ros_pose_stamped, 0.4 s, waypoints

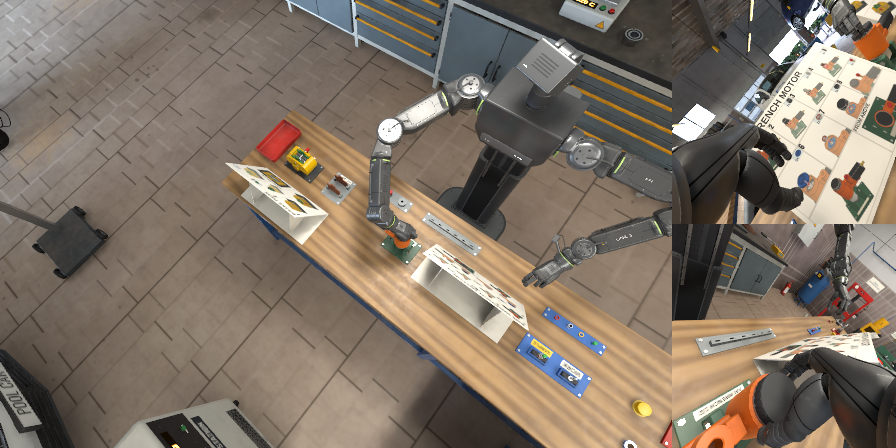R 535 -125 174, 0 1 -100, -39 92 1, 62, tips 12 2 104, 20 76 105, 5 77 105, -8 34 55, -18 33 50. L 414 341 217, 34 0 -94, -87 38 -31, 34, tips 12 -16 104, 20 -62 106, 6 -62 105, -9 -34 55, -18 -33 50. Base. Camera 967 95 1548, -20 -31 -93, -65 75 -12
right_pose: {position: {x: 0.5347, y: -0.1248, z: 0.1742}, orientation: {x: -0.198, y: 0.980, z: 0.004, w: 0.001}}
right_gripper: {position: 0.0619}
right_thumb: {thumb_x: 0.0122, thumb_y: 0.0016, thumb_z: 0.1045}
right_index: {index_x: 0.0199, index_y: 0.0756, index_z: 0.1050}
right_middle: {middle_x: 0.0052, middle_y: 0.0766, middle_z: 0.1050}
right_ring: {ring_x: -0.0085, ring_y: 0.0342, ring_z: 0.0551}
right_little: {little_x: -0.0179, little_y: 0.0328, little_z: 0.0499}
left_pose: {position: {x: 0.4136, y: 0.3411, z: 0.2170}, orientation: {x: -0.550, y: 0.817, z: -0.094, w: 0.143}}
left_gripper: {position: 0.0336}
left_thumb: {thumb_x: 0.0121, thumb_y: -0.0162, thumb_z: 0.1040}
left_index: {index_x: 0.0197, index_y: -0.0625, index_z: 0.1058}
left_middle: {middle_x: 0.0057, middle_y: -0.0622, middle_z: 0.1051}
left_ring: {ring_x: -0.0087, ring_y: -0.0340, ring_z: 0.0552}
left_little: {little_x: -0.0177, little_y: -0.0329, little_z: 0.0499}
base: {forward: 0.0000, left: 0.0000, turn_left: 0.000}

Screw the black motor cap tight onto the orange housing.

right_pose: {position: {x: 0.5336, y: -0.1234, z: 0.1750}, orientation: {x: -0.275, y: 0.962, z: 0.002, w: 0.000}}
right_gripper: {position: 0.0540}
right_thumb: {thumb_x: 0.0124, thumb_y: 0.0031, thumb_z: 0.1045}
right_index: {index_x: 0.0199, index_y: 0.0722, index_z: 0.1049}
right_middle: {middle_x: 0.0052, middle_y: 0.0683, middle_z: 0.1050}
right_ring: {ring_x: -0.0085, ring_y: 0.0343, ring_z: 0.0546}
right_little: {little_x: -0.0178, little_y: 0.0329, little_z: 0.0505}
left_pose: {position: {x: 0.4129, y: 0.3413, z: 0.2174}, orientation: {x: -0.549, y: 0.819, z: -0.094, w: 0.140}}
left_gripper: {position: 0.0343}
left_thumb: {thumb_x: 0.0120, thumb_y: -0.0160, thumb_z: 0.1040}
left_ring: {ring_x: -0.0087, ring_y: -0.0340, ring_z: 0.0551}
left_little: {little_x: -0.0173, little_y: -0.0329, little_z: 0.0501}
base: {forward: -0.0002, left: 0.0001, turn_left: 0.001}
